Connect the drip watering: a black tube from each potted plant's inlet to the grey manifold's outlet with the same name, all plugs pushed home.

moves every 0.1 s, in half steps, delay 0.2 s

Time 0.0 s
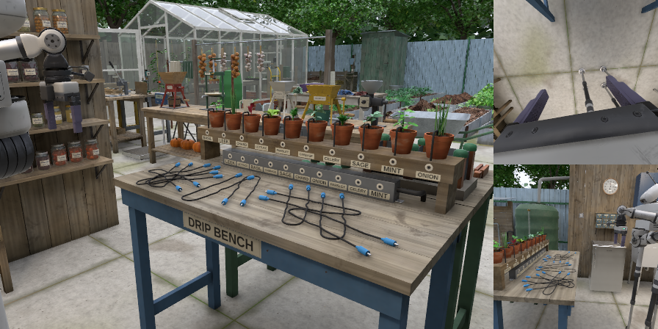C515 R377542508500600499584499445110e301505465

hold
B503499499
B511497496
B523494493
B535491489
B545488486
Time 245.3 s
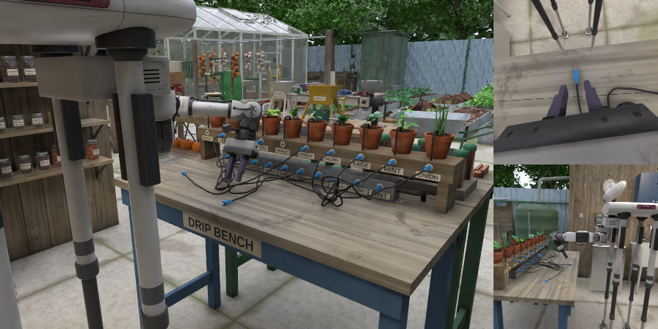C515 R490591537470586459420500560031e417531559

R500504498e502492500
Re502498500
hold
hold
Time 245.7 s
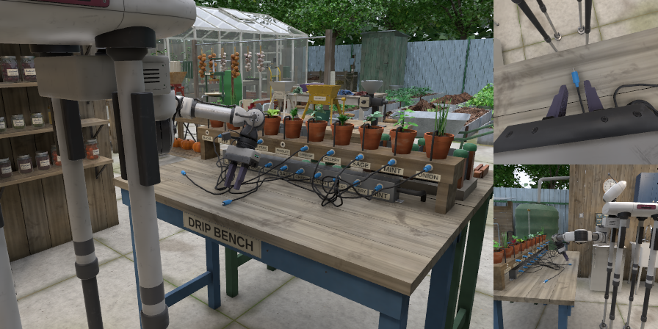C515 R490595535466587463425500567031e420529559

hold
R494512494
R490526488
R486540484
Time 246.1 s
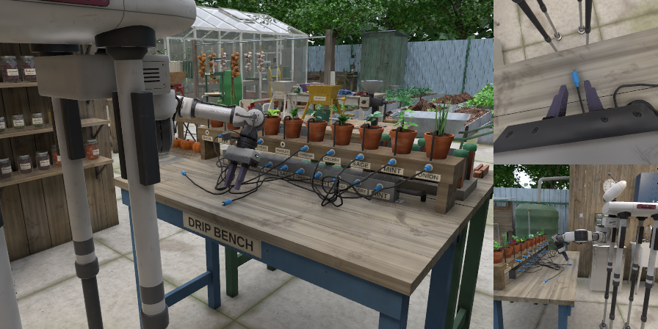C515 R490595535467587463425500566031e420529559

R485546482
R488538486
R494524492
R498512496
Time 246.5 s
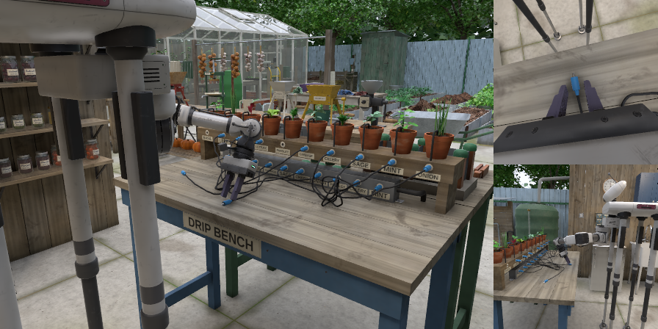C515 R487604532467587463425500566031e418533559

hold
hold
R500500502500500500469
hold
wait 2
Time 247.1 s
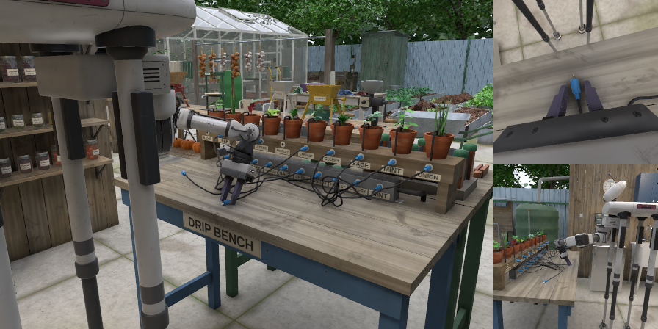C515 R486606531467587463425500566031e418535559

hold
hold
hold
hold
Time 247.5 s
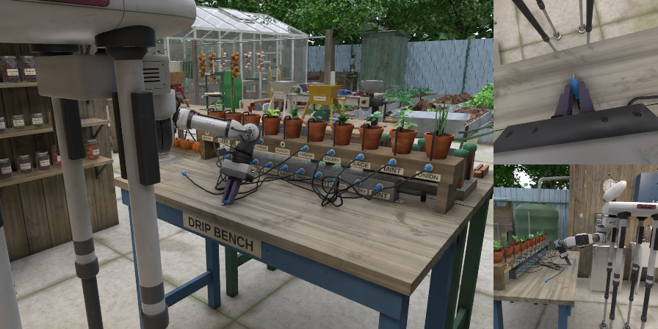C515 R486606531467587463425500566013e418535559

R500490500
R500478500500498500500
R502458502500492500500
R508436508500484500500e486466494
R514414516500468500500e484456490
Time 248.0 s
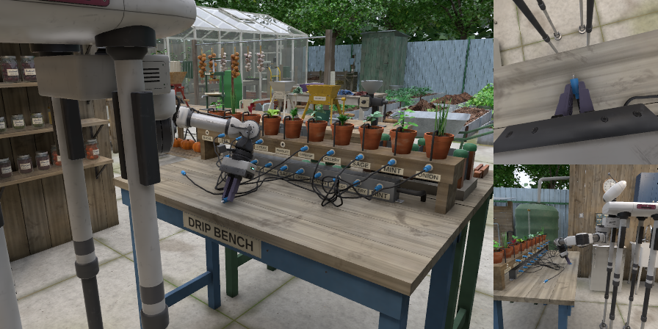C515 R486603531467587462424500565013e417534559

R521400521498452500500e472448485
R527400529498438500500e467448481
R531408533500430500500e467454479
R535430537500426500500e467464479
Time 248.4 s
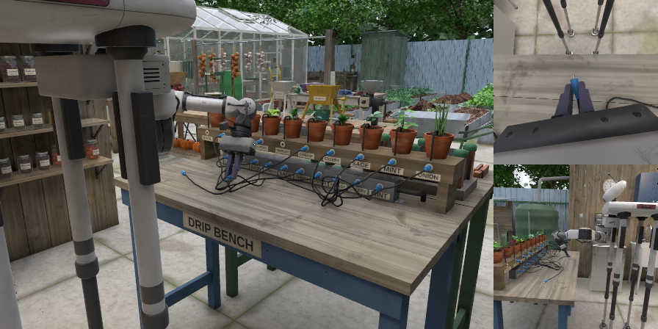C515 R490584535479587455409500542013e413526557

R537454541500422498500e467474479
R537476543500422498500e467478479
R535492545500422500500e471482481
R535500547500422500500e473482481
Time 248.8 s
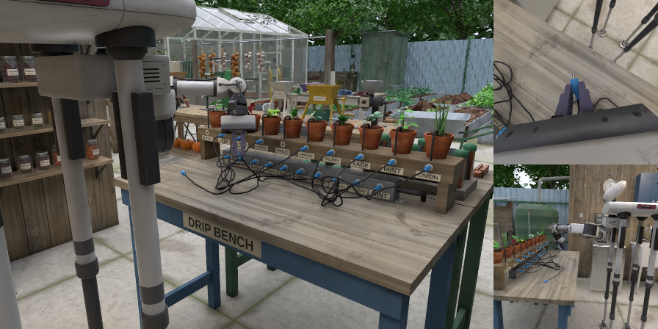C515 R498570544507587451401500487013e407517552

R535500549500422498500e475476479
R533500549500422498500e475472477
R531500549502422500500e477488483
R531500549502422500500e486488486
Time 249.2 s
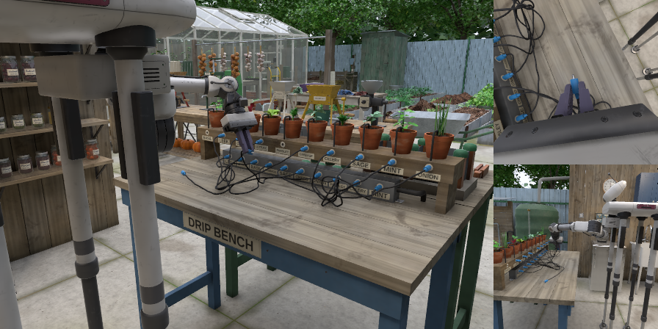C515 R505570554533586462425500434013e401513548

R532500551500420500500e492486490
R530500551500420500500e498492496
R528498553500422498500e508494502
R526498553502422498500e512500508
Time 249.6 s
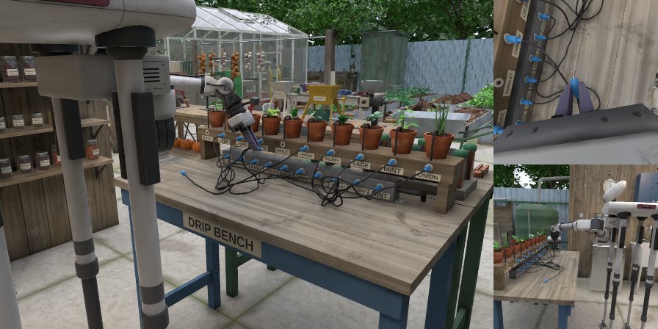C515 R511570563547587483467500406013e398509545

R526500553502420500500e524502515
R526500551500420500500e535500521
R524500551500422498500e547500525
R524504551500432498500e551502526
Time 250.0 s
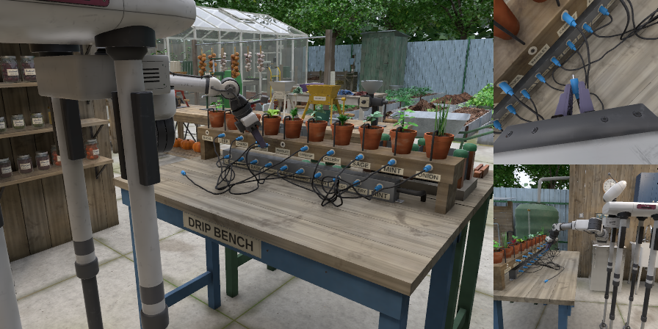C515 R518570576547587516531500405013e401509547

R525508549500444498500e555518530
R527516545500462500500e551522528
R527520539500478500500
R521518529
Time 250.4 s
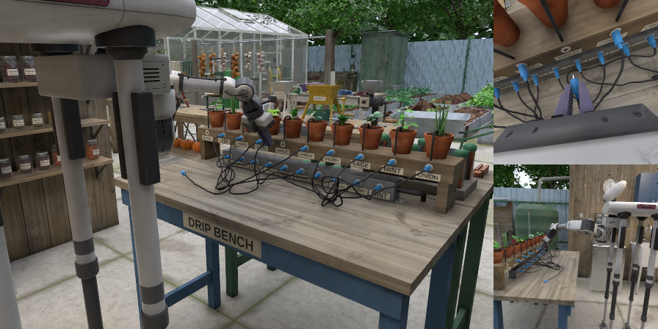C515 R523571586536587535570500429013e412511553

R515512518
R508506508
hold
hold
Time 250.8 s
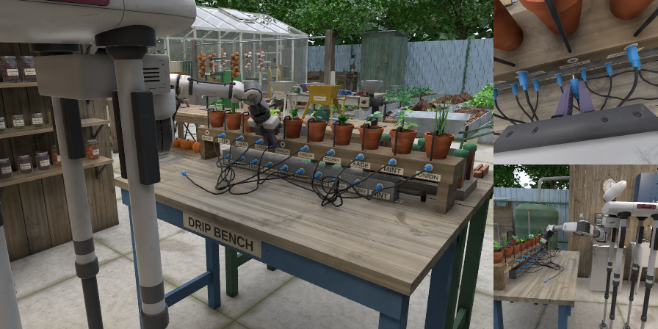C515 R528575592533587537575500433013e419514556

hold
hold
R508500506
R516500512500498502500
R520500515498498502500
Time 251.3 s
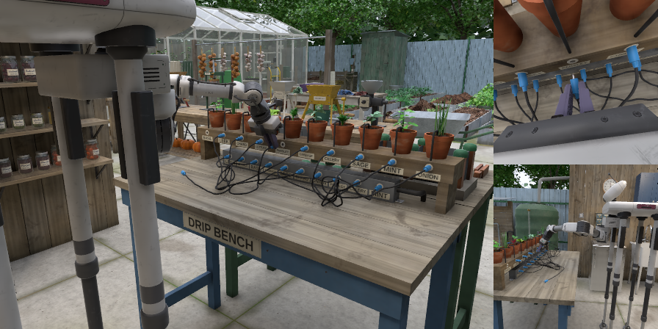C515 R528575592533587537575500433013e419515556

R518500515
R514500516
R514500516
R512500514
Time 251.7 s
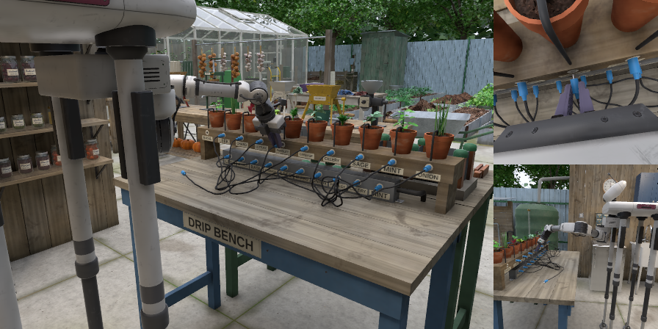C515 R532575595532587536575500434013e424515558

R510500514
hold
R508500512
hold
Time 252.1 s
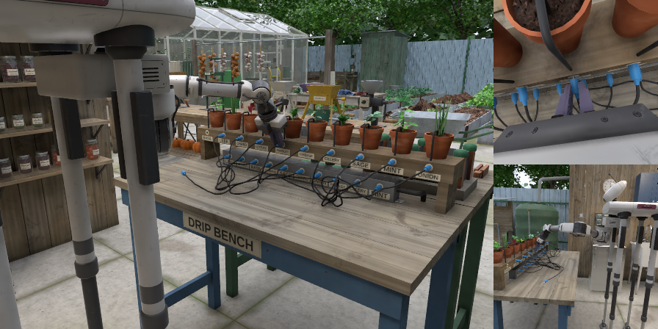C515 R533575597531588535575500434013e426516559

hold
R510502516
R515502520
R517502522
R517502520
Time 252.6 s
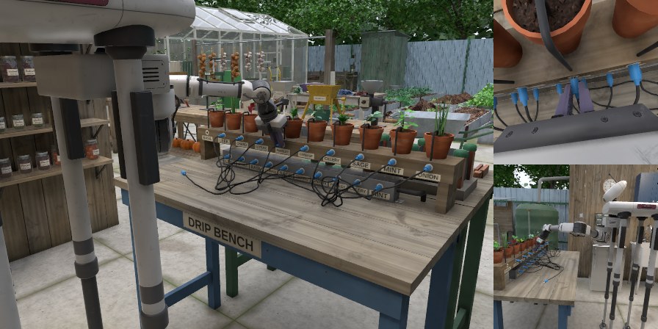C515 R533575597531588535575500434013e427516559

hold
hold
hold
hold
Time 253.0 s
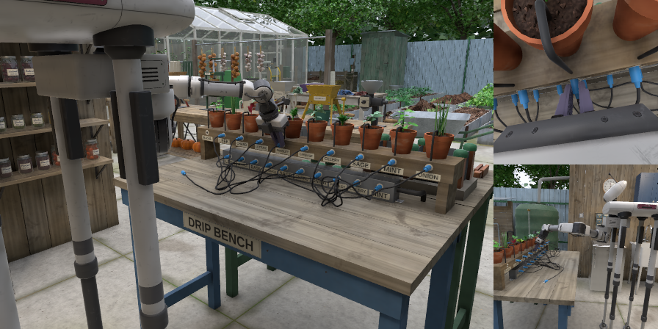C515 R534575598531589534575500434013e428517559

R506502510
R498500500
R496500498
hold
R498500498
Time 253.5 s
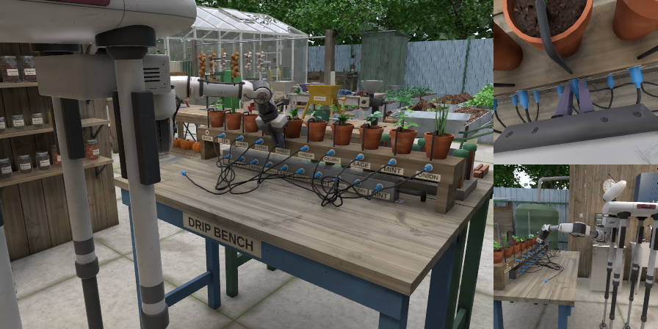C515 R534575598532587536575500434013e427517559

hold
R498500498500500500519
hold
hold
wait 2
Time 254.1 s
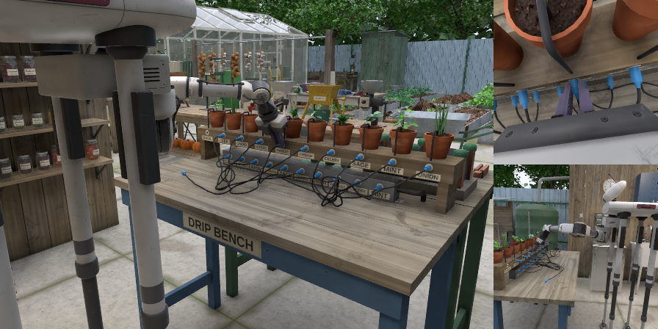C515 R534575598533587537575500434018e426517559

hold
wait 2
R496494494
R490486490
R476476485500496500500e480476489
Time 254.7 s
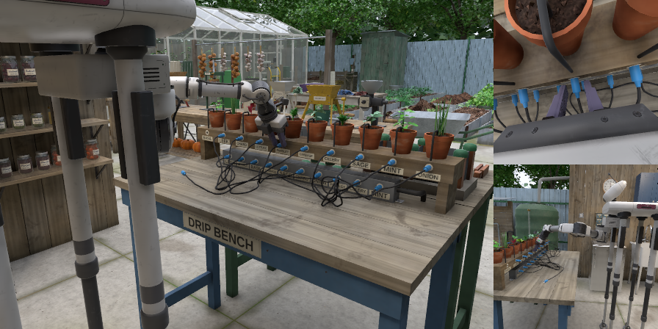C515 R534575597533587537575500434032e426517559

R459470483500492500500
R436476492500482500500
R410488505500470500500
R387498519500460500500e429480466
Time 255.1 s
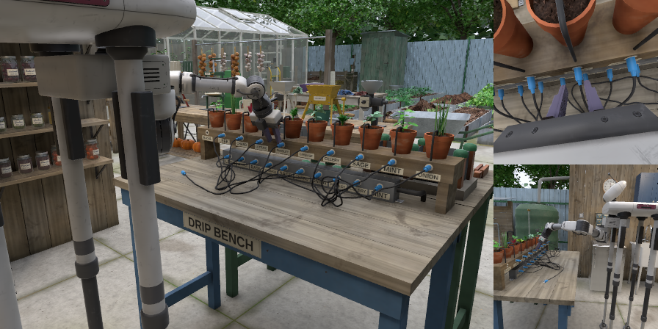C515 R527570594531587538578500437032e421513557

R373506528500454500500e427482462
R365508530500452500500e429484458
R365506530500450500500e433486456
R365504530500450500500e433514462
